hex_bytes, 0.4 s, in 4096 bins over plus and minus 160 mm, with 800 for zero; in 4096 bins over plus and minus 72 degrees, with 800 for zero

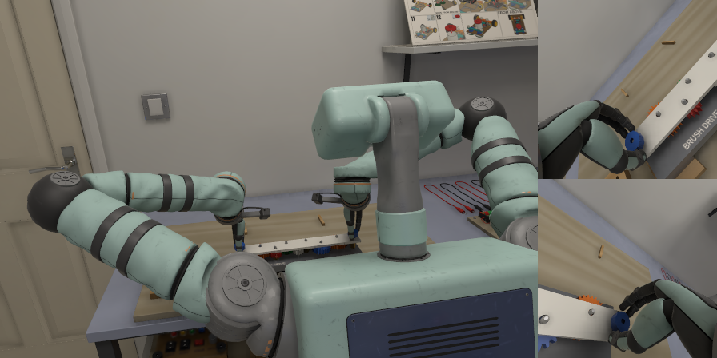R 186 459 803, 0 100 0, 39 0 92, 30, tips 12 18 104, 20 61 105, 5 60 105. L -99 459 765, 0 100 -1, 9 -1 -100, 29, tips 14 -20 104, 19 -61 105, 5 -61 106. Base. Camera 1382, -2 36 93, 100 6 0

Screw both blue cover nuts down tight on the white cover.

8037FA8068067FB2C5A068008008008008008008008008008097F97FC80380A32BA2780080080080080080080D7F67F4800800800
